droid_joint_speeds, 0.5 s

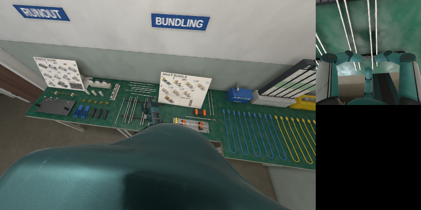R joints -23 7 82 28 -60 133, 425 195 856, 0 -1 -100, -46 -89 1, 35, tips 0 -26 137, 23 13 137, -22 13 136. Torso joints 824. Base. Camera 92 18 1700, 46 13 -88, 27 -96 0

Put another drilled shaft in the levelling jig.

[-0.08, 0.03, -0.10, -0.03, 0.10, 0.08, 0.76, 0.000, 0.000, 0.000, 0.000, 0.000, 0.000, 0.000, 0.000, 0.000, 0.000, 0.000, 0.000, 0.000]
